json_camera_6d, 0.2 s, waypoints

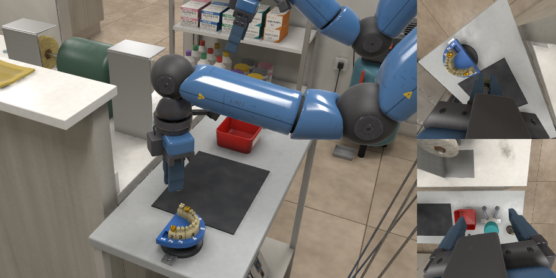R 72 -257 1148, -27 77 57, 25 -52 82, 94. L -69 82 861, -4 84 54, -40 -51 76, 15. Base. Camera 632, 4 -84 -54
{"right": {"position": [0.072, -0.257, 1.148], "rotation": [-0.929, -0.367, 0.051, 0.249, -0.516, 0.820], "gripper": 0.094}, "left": {"position": [-0.069, 0.082, 0.861], "rotation": [-0.918, 0.186, -0.351, -0.395, -0.511, 0.763], "gripper": 0.015}, "base": [0.000, 0.000, 0.000]}

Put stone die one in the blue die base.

{"right": {"position": [0.072, -0.257, 1.149], "rotation": [-0.929, -0.367, 0.051, 0.249, -0.516, 0.819], "gripper": 0.094}, "left": {"position": [-0.083, 0.131, 0.806], "rotation": [-0.971, -0.156, 0.183, 0.238, -0.517, 0.822], "gripper": 0.008}, "base": [0.001, 0.000, 0.000]}
